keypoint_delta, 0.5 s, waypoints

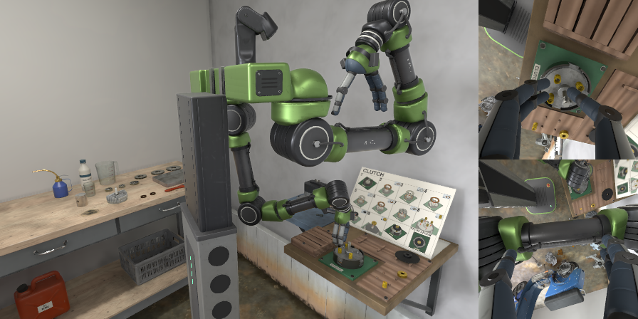R 312 89 784, 0 100 0, 93 0 36, 126, tips 0 -75 146, 12 74 147, -12 74 147. L 383 638 1040, 0 100 0, 64 0 77, 26, tips 0 22 146, 12 -21 147, -12 -21 147. Base. Camera 1576, -1 27 96, 100 4 0

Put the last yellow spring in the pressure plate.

R501500499 L576481387485501493508500502t500495499i500505500m500505500 B500500500
